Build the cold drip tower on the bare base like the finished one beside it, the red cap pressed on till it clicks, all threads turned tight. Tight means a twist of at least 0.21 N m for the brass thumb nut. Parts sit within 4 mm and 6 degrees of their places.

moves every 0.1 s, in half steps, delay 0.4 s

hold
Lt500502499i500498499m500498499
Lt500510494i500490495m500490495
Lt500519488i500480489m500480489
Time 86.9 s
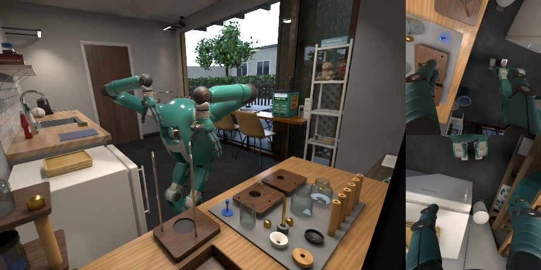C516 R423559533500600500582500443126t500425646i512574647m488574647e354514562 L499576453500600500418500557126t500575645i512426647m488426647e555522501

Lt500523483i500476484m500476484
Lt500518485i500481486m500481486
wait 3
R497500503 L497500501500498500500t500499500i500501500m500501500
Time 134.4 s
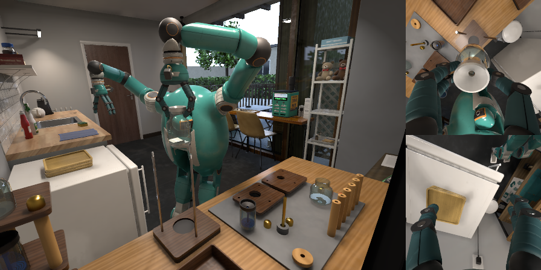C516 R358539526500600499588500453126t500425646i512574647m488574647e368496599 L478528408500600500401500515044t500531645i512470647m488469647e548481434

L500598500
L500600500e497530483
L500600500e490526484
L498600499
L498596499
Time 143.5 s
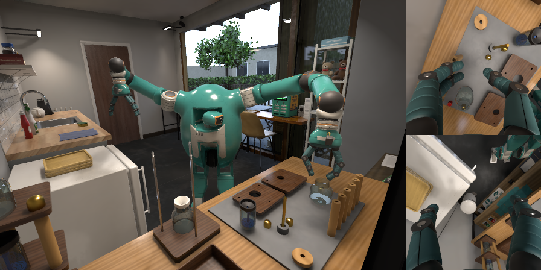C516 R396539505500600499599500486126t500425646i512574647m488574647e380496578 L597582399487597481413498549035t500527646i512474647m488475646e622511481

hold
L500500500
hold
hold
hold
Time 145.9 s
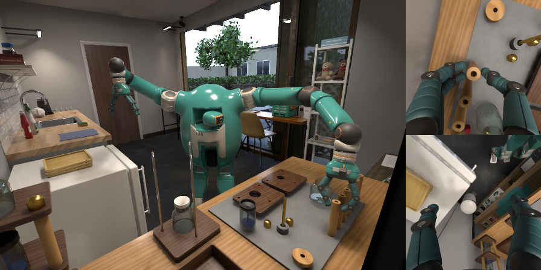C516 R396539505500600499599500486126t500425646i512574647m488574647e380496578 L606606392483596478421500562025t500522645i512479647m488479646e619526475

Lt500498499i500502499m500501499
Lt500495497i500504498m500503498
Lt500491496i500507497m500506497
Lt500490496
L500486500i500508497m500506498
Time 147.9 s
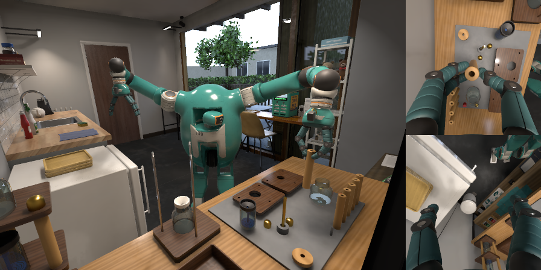C516 R396539505500600499599500486126t500425646i512574647m488574647e380496578 L583562402481597483436500577013t500516645i512484646m488485646e621505482

L435418531501516498500
L433418531503516499500
L436420530503518499500e460462492
L439426527502516501500
L450438523500512500500
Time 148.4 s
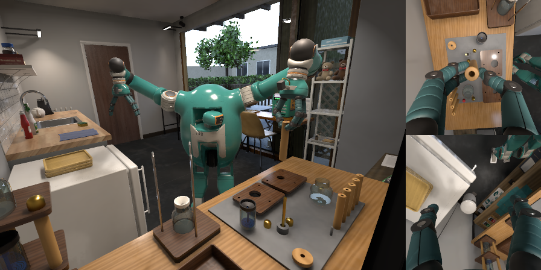C516 R396539505500600499599500486126t500425646i512574647m488574647e380496578 L565539411480597487450501586013t500516645i512484646m488485646e615496482

L464454516501510498500
L480474510
L492490503502502501500
hold
hold
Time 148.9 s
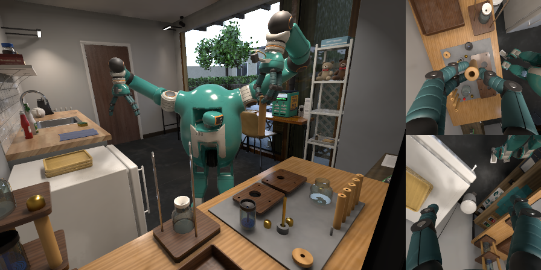C516 R396539505500600499599500486126t500425646i512574647m488574647e380496578 L549519418479597491462500593013t500516645i512484646m488485646e605487479

hold
B502498498
B509492493
B517484485
B525477478
B531472473
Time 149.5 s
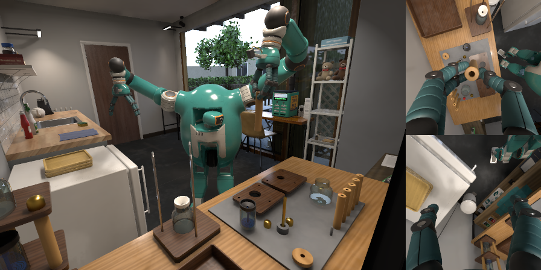C516 R396539505500600499599500486126t500425646i512574647m488574647e380496578 L547517419479597493464499593013t500516645i512484646m488485646e602485479

B533469470
B533469470
B531471472
B526476477
L504500502 B519482483
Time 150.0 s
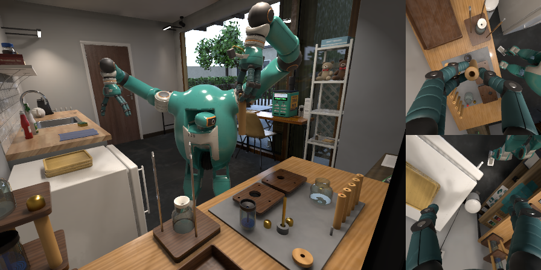C516 R382539504500600499598500480126t500425646i512574647m488574647e371496577 L528517408478597494470499595013t500516645i512484646m488485646e586486464

B511491490
hold
hold
hold
hold
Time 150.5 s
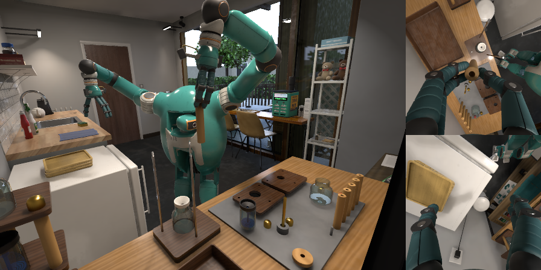C516 R360539503500600499595500470126t500425646i512574647m488574647e357496578 L496517393478598496479499598013t500516645i512484646m488485646e560485444

hold
hold
hold
hold
hold
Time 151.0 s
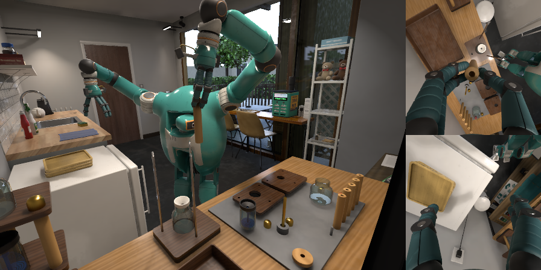C516 R360539504500600499595500470126t500425646i512574647m488574647e357496578 L496517393478597496480499598013t500516645i512484646m488485646e559486443

hold
hold
hold
hold
L486506496497500501500
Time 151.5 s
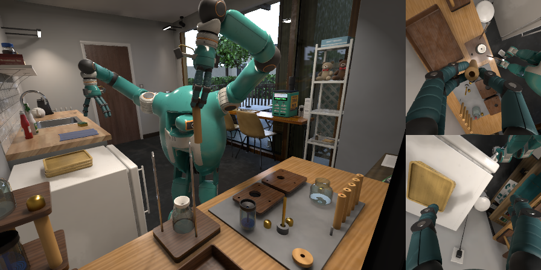C516 R360539504500600499595500470126t500425646i512574647m488574647e356496578 L495517393478597496480499598013t500516645i512484646m488485646e559486443

L474514495495500502500
L472520494496500500500
L478524494496500500500
L488524497
L496520498
L500512500
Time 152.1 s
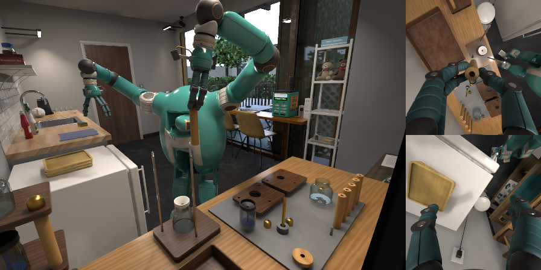C516 R360539504500600499595500470126t500425646i512574647m488574647e356496578 L492518392477597494480501598013t500516645i512484646m488485646e558486442

hold
hold
hold
L500506500
L500512500
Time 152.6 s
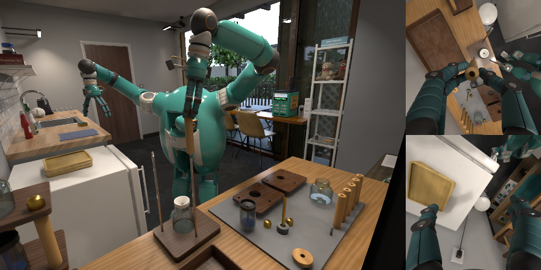C516 R360539504500600499595500470126t500425646i512574647m488574647e356496578 L489524391477597492480503598013t500516645i512484646m488485646e558488441

L500512500
L498510499
L492510498499500497500
L488510497501500494500
L490514498
L496516498501500498500
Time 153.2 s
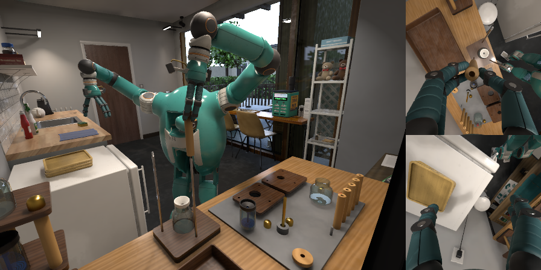C516 R360539504500600499595500470126t500425646i512574647m488574647e356496578 L489526391477597493480503598013t500516645i512484646m488485646e559488441

L502512501
L502504501
hold
hold
L504522500498500504500
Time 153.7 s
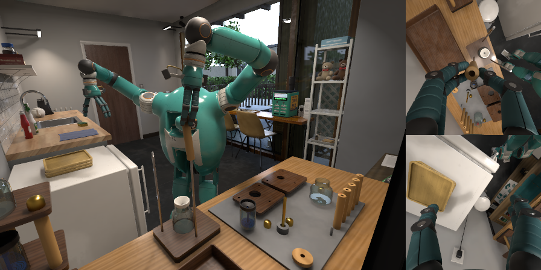C516 R360539504500600499595500470126t500425646i512574647m488574647e356496578 L487529391481598493480503598013t500516645i512484646m488485646e556489440

L511546501498500510500
L513564501496500522500e565532512
L511576501493502534500e579540519
L508582502492502540500t500492497i500509496m500505499
L506584501491502542500
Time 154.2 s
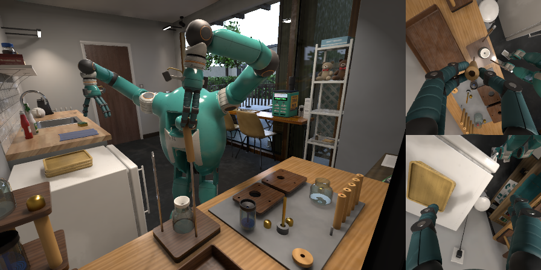C516 R360539504500600499595500470126t500425646i512574647m488574647e356496578 L488532391480598492480503598013t500516645i512484646m488485646e558490440

L504582500491502544500
L503582499491502544500
L503582499493500539500
L503582499494500532500
L501584498494500522500
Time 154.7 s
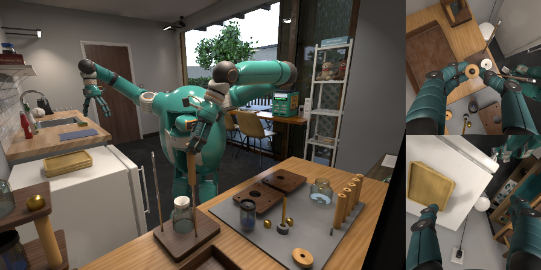C516 R360539504500600499595500470126t500425646i512574647m488574647e356496578 L490552391451586487480503598014t500516645i512484647m488485646e578502444

L501584498497500512500m500504500e502538492
L498580499
L499580497
L499574497
L499568497
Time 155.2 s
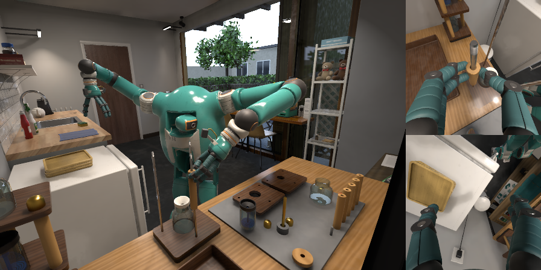C516 R360539504500600499595500470126t500425646i512574647m488574647e356496578 L490575392427566483480503598015t500517645i512483647m488486646e588517448

L498550499
L498534499
L498524499
L499522497
hold
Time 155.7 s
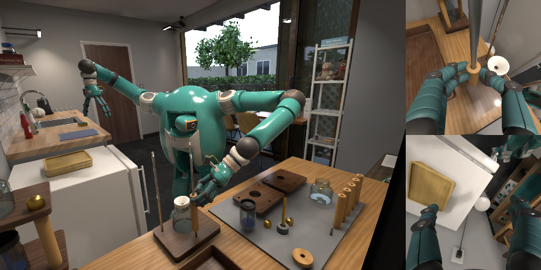C516 R360539504500600499595500470126t500425646i512574647m488574647e357496578 L490596392425564483480503598015t500517645i512483646m488486646e586527445

L498504499
hold
hold
Lt500492498i500507498m500503499
Lt500497499i500502499m500501499
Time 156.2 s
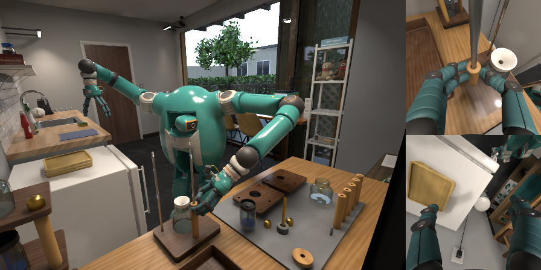C516 R360539504500600499595500470126t500425646i512574647m488574647e356496578 L490602392425564482480503598016t500518645i512484646m488486647e586532444

Lt500501500i500499500m500499500
Lt500502500i500498500m500498500
L498502499t500503500i500497500m500496501
Lt500504500i500496500m500495500
Lt500506500i500495500m500492500
Lt500504500
Li500497500m500496500
hold
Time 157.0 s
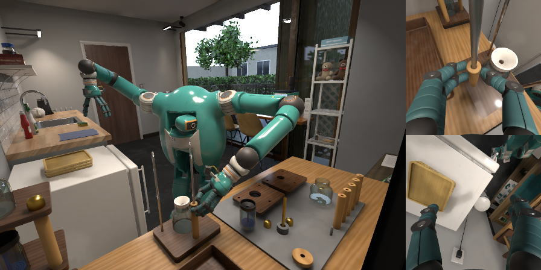C516 R360539504500600499595500470126t500425646i512574647m488574647e356496578 L490603391425564482480503598020t500520646i512482646m488483646e586532444

L502498501
L514488502
L526476505
L538464509
L543456511
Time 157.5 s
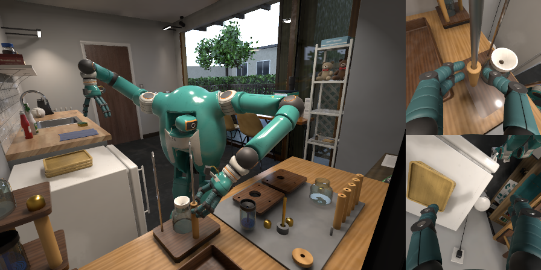C516 R360539504500600499595500470126t500425646i512574647m488574647e356496578 L490603391425564482480503598032t500525646i512476646m488476647e585532444

L532458508
L515464505
L504478500
hold
hold
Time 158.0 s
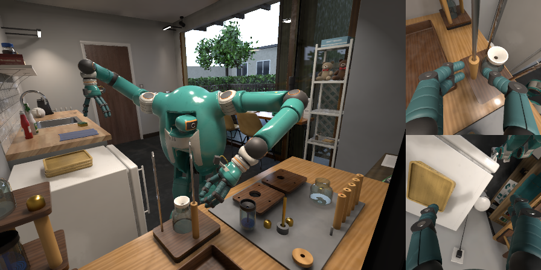C516 R360539504500600499595500470126t500425646i512574647m488574647e357496578 L499594393426564482479503598032t500525646i512476646m488476647e592527450

hold
B499501501
B496504509
B491509525
B485514542
B479519555
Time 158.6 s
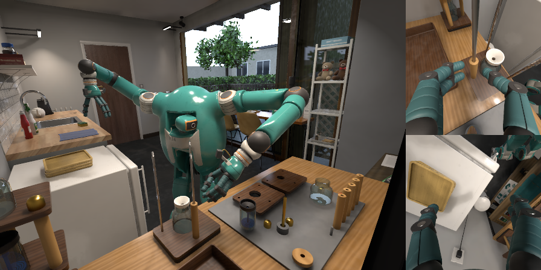C516 R360539504500600499595500470126t500425646i512574647m488574647e356496578 L500590394425564482480503598032t500525646i512476646m488476647e593524452

B475522563
B475522564
B477521561
B480518552
B486513538
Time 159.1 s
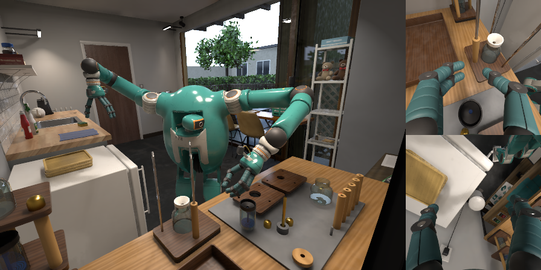C516 R371539494500600499598500481126t500425646i512574647m488574647e359496567 L523590401428564474468503595032t500525646i512476646m488476647e609525470

B492507522
hold
hold
hold
hold
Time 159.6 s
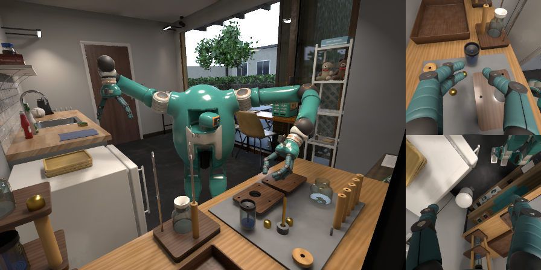C516 R395539481500600499600500502126t500425646i512574647m488574647e368496550 L563590422435564459449503586032t500525646i512476646m488476647e632525507

hold
hold
hold
hold
hold
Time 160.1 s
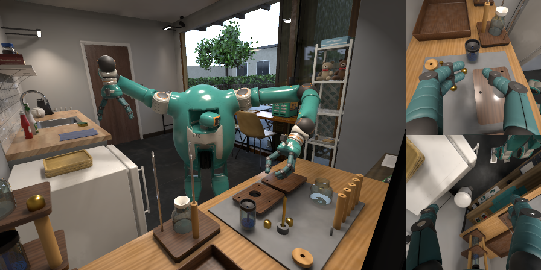C516 R396539480500600499600500503126t500425646i512574647m488574647e368496549 L564590423436564459448503586032t500525646i512476646m488476647e633525509

hold
L522500490504496495500t500502500i500498500m500498500
L547498480511490490500
L568498468517486483500
L585500460521482479500
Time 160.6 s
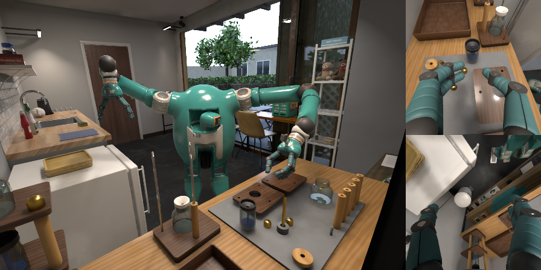C516 R396539480500600499600500503126t500425646i512574647m488574647e368496549 L564590423436564459448503585032t500525646i512476646m488476647e633525509

L593498457523480475500
L595498456523480475500
L595498456523480475500
L594498455523480475500e469492448
L590498458522482477500e462496443
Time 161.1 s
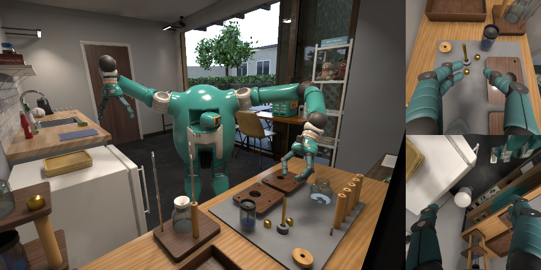C516 R396539480500600499600500503126t500425646i512574647m488574647e368496549 L582590416450578462439499579036t500527646i512474647m488474647e632522507

L582500461520484481500e461504442
L563500469514486484500
L540502481510490489500
L520496490503496493500
hold
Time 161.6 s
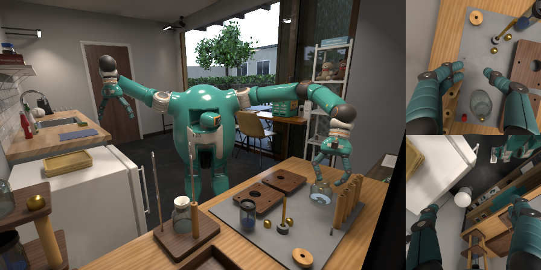C516 R396539480500600499600500503126t500425646i512574647m488574647e368496549 L608590404475593474425499567036t500527646i512474647m488474647e624520495

L500502500
hold
hold
L500500500
L500502500
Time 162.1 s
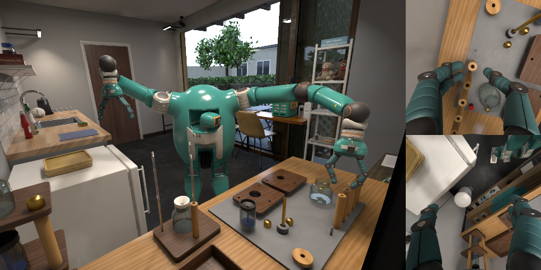C516 R396539480500600499600500503126t500425646i512574647m488574647e368496549 L616590401483596478422500562036t500527646i512474647m488474647e619522487

L499520497502498501500
L500540496
L500554496
L499554497
L498546499
L500532500
L500518500
hold
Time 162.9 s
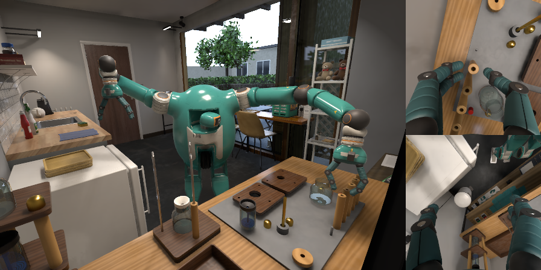C516 R396539480500600499600500503126t500425646i512574647m488574647e368496549 L616598400483596479421499562036t500527646i512474647m488474647e618526485

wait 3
Lt500494500i500505500m500505500
hold
Lt500494500i500505500m500505500
Lt500494500i500505500m500505500
Lt500494500i500505500m500505500
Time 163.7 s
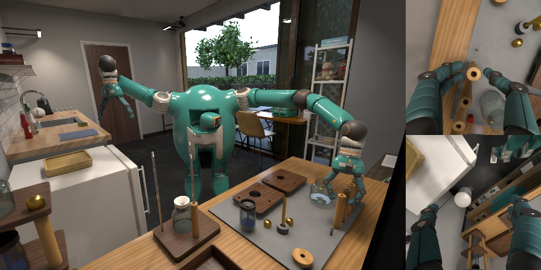C516 R396539480500600499600500503126t500425646i512574647m488574647e368496549 L616605400483596479421499562036t500527646i512474647m488474647e617530484

Lt500494500i500505500m500505500
Lt500494500i500505500m500505500
Lt500499500i500505500m500500499
Lt500497499i500501500m500502499
Lt500493497i500503498m500505498
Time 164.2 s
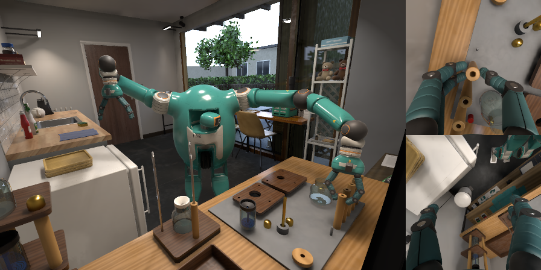C516 R396539480500600499600500503126t500425646i512574647m488574647e368496549 L616605400483596479421499562020t500518646i512481647m488481647e617530484

Lt500489496i500505498m500508498
Lt500491497m500507498
L500488500
L499468502i500506498
L500450500
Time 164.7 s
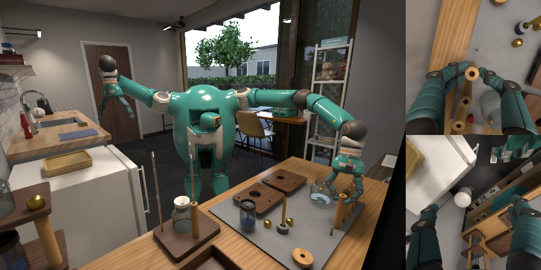C516 R396539480500600499600500503126t500425646i512574647m488574647e368496549 L616605400483596479421499562016t500516646i512484647m488482647e617530484

L500442500
L492434503500502500500t500492497i500507498m500507498
L476430509501508498500
L461426513501514498500i500507497
L444424516501518498500e500454513
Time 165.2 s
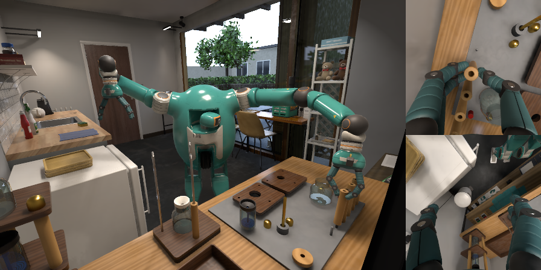C516 R396539480500600499600500503126t500425646i512574647m488574647e368496549 L616599400483596479421500562014t500515646i512484647m488483646e618527485

L438426520503520499500t500491496
L433426522502522501500
L434428523502522501500m500507498
L435426521503520499500
L433424520503520499500i500508498
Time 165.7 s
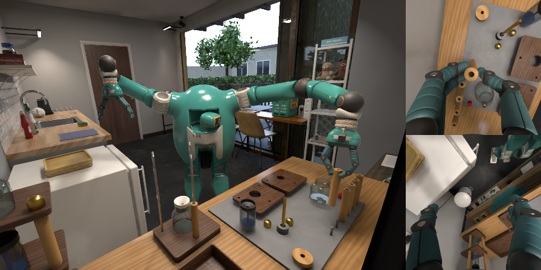C516 R396539480500600499600500503126t500425646i512574647m488574647e368496549 L608580403482596480427501569013t500515646i512484646m488483646e619516489

L433426522501522498500
L434426523500522500500t500491496i500508497m500508497
L435426521502520501500e476464491
L435426521503520499500
L433426520503522499500
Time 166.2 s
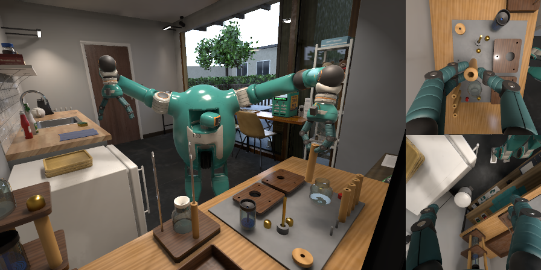C516 R396539480500600499600500503126t500425646i512574647m488574647e368496549 L589559409479597486442500582013t500514645i512484646m488483647e617507490

L435428521503522499500
L433426520500520500500
L438430520500520500500
L441432519503520499500
L450446517503516499500
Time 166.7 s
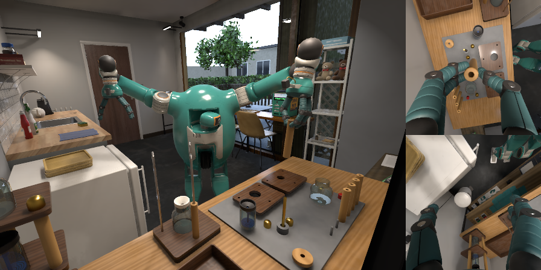C516 R396539480500600499600500503126t500425646i512574647m488574647e368496549 L571538415478597491460499592013t500515645i512485646m488484646e611498487

L465462510500510500500
L481478507500506500500
L494492504
hold
hold
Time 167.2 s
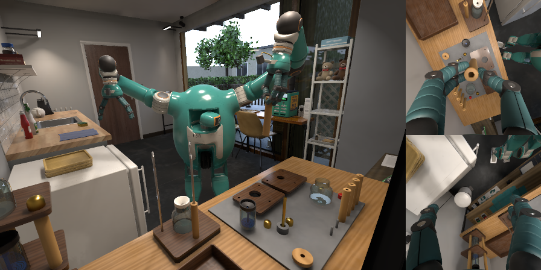C516 R396539480500600499600500503126t500425646i512574647m488574647e368496549 L554520420478597496478498597013t500515645i512485646m488484646e600490483

B501499497
B504497486
B507493472
B510490458
B513487447
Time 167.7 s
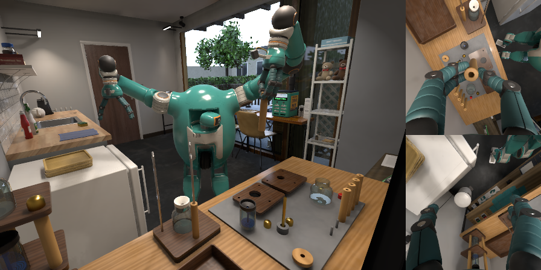C516 R396539481500600499600500503126t500425646i512574647m488574647e368496549 L552517421478597497480498598013t500515645i512485646m488484646e598489483

B516485438
B517483432
B517482428
B517482429
B516483433
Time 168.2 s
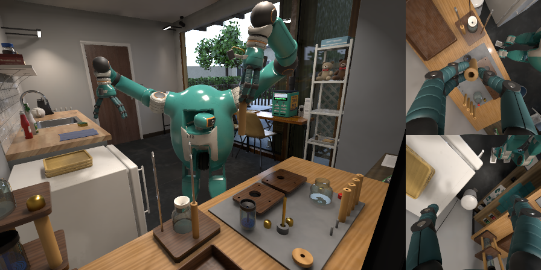C516 R383539491500600499599500489126t500425646i512574647m488574647e365496561 L528517409477597500495498600013t500515645i512485646m488484646e586489467

B515485440
B512488450
B509491461
B506495475
B503498489
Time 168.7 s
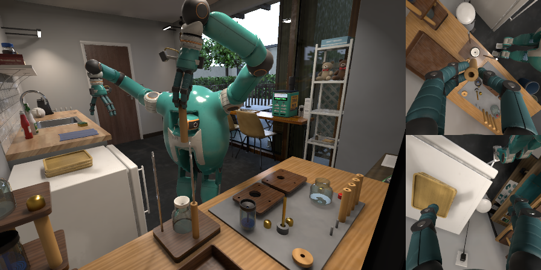C516 R362539515500600499593500463126t500425646i512574647m488574647e364496587 L481517397479597506521498598013t500515645i512485646m488484646e551489438

hold
hold
hold
hold
hold
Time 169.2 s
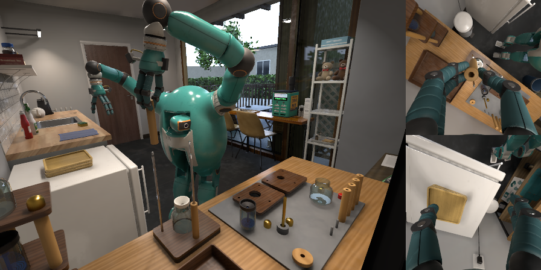C516 R356539525500600499588500453126t500425646i512574647m488574647e366496599 L462517396479597509531498595013t500515645i512485646m488484646e533489427

hold
hold
hold
hold
hold
L490506507496500500500
